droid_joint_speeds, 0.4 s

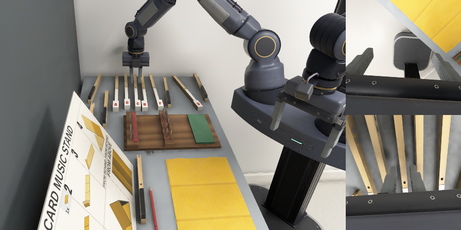R joints 45 40 -31 82 17 44 48, 262 -647 819, 0 0 -100, -81 59 0, 23. L joints -26 20 -9 99 -17 68 24, 428 145 1057, 0 0 -100, 0 -100 0, 110. Torso joints 530. Base. Camera 1021 337 1444, -60 -59 -54, -73 68 7

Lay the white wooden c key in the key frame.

[0.04, 0.08, 0.03, -0.02, 0.03, -0.07, -0.02, 0.79, 0.00, 0.00, 0.00, 0.00, 0.00, 0.00, 0.00, 0.00, 0.000, 0.000, 0.000, 0.000]
